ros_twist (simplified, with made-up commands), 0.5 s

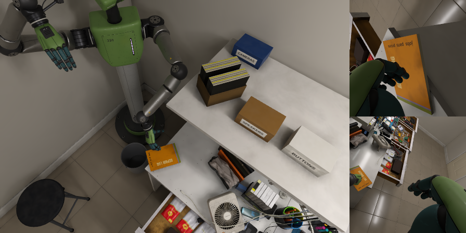R 413 -216 1449, 0 0 -100, 92 40 0, 96, tips 15 -12 123, 21 106 124, 4 106 125, -13 107 122, -28 104 102. L 606 106 839, 9 71 -70, -73 52 43, 96, tips 15 16 121, 21 -96 125, 4 -96 125, -12 -97 122, -28 -91 109. Camera 1136 29 2094, -47 15 -87, 26 96 3

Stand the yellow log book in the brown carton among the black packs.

right_twist: {linear: {x: 0.000, y: 0.000, z: 0.000}, angular: {x: 0.00, y: 0.00, z: 0.00}}
right_gripper: {position: 0.096}
right_thumb: {thumb_x: 0.000, thumb_y: 0.000, thumb_z: 0.000}
right_index: {index_x: 0.000, index_y: 0.000, index_z: 0.000}
right_middle: {middle_x: 0.000, middle_y: 0.000, middle_z: 0.000}
right_ring: {ring_x: 0.000, ring_y: 0.000, ring_z: 0.000}
right_little: {little_x: 0.000, little_y: 0.000, little_z: 0.000}
left_twist: {linear: {x: -0.071, y: -0.067, z: -0.037}, angular: {x: 1.26, y: 0.27, z: -1.09}}
left_gripper: {position: 0.069}
left_thumb: {thumb_x: 0.000, thumb_y: -0.031, thumb_z: 0.002}
left_index: {index_x: 0.000, index_y: 0.016, index_z: 0.001}
left_middle: {middle_x: 0.000, middle_y: 0.014, middle_z: 0.001}
left_ring: {ring_x: 0.000, ring_y: 0.012, ring_z: 0.000}
left_little: {little_x: 0.000, little_y: 0.006, little_z: 0.000}
